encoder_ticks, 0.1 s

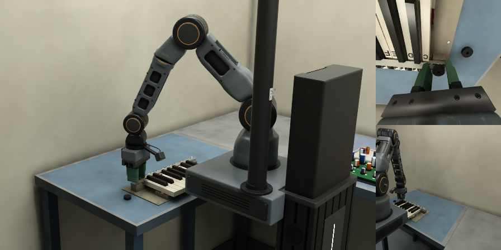R joints -32 36 120 -1 24 16, 386 205 55, 1 0 -100, -29 96 0, 32. Torso joints 589. Base. Camera -786 1279 735, 63 -71 -30, -75 -67 2
1680,2456,3412,2037,2318,2234,32,589,0,0,2048

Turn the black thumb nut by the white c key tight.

1681,2456,3413,2044,2317,1902,32,589,0,0,2048
